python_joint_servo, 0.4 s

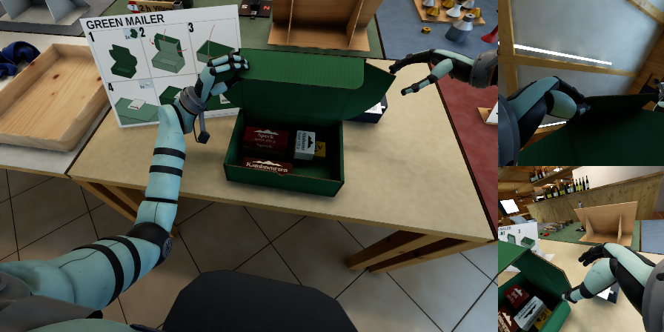R joints 50 48 -13 74 118 -76 40, 617 -224 227, -15 81 -57, 98 18 0, 63, tips 13 2 105, 18 77 106, 4 77 106. L joints 31 3 13 87 144 -72 -73, 552 112 257, 50 -87 3, 7 0 -100, 0, tips 17 -39 103, 17 -49 106, 7 -51 107. Torso joints 228. Base. Head 11 50. Camera 141 14 557, 51 12 -85, 19 -98 -3
right.servo_j([0.876, 0.837, -0.224, 1.298, 2.066, -1.334, 0.705])
right.gripper.move(0.063)
right.move_thumb(0.013, 0.002, 0.105)
right.move_index(0.018, 0.077, 0.106)
right.move_middle(0.004, 0.077, 0.106)
left.servo_j([0.537, 0.060, 0.230, 1.521, 2.515, -1.256, -1.273])
left.gripper.move(0.000)
left.move_thumb(0.017, -0.039, 0.103)
left.move_index(0.017, -0.049, 0.106)
left.move_middle(0.007, -0.051, 0.107)
torso.move(0.228)
base.move(0.000, 0.000, 0.000)
head.move(0.190, 0.872)

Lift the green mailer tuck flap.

right.servo_j([0.877, 0.837, -0.224, 1.296, 2.066, -1.334, 0.705])
right.move_index(0.018, 0.078, 0.106)
left.servo_j([0.535, 0.060, 0.228, 1.523, 2.510, -1.248, -1.267])
left.move_thumb(0.024, -0.068, 0.083)
left.move_index(0.016, -0.029, 0.097)
left.move_middle(0.004, -0.033, 0.097)
